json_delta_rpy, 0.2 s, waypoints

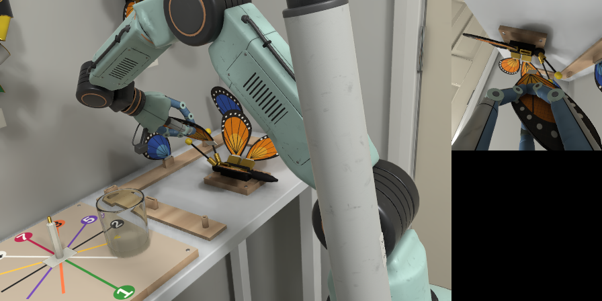R 440 -260 1083, -34 -72 -61, 85 -51 14, 0, tips 0 -7 145, 6 2 146, -8 6 146. Base. Camera -161 582 1445, 48 -79 -38, -87 -48 -9

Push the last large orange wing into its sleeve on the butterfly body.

{"arm": {"position": {"x": -13.2, "y": 16.6, "z": -24.3}, "rotation": {"roll": -2.8, "pitch": -3.0, "yaw": -7.9}, "grip": 0.09, "thumb": {"thumb_x": 0.0, "thumb_y": 15.5, "thumb_z": -10.3}, "index": {"index_x": -21.0, "index_y": -10.3, "index_z": -16.5}, "middle": {"middle_x": 21.4, "middle_y": -13.3, "middle_z": -15.9}}, "base": {"forward": 0.1, "left": 0.0, "turn_left": 0.0}}
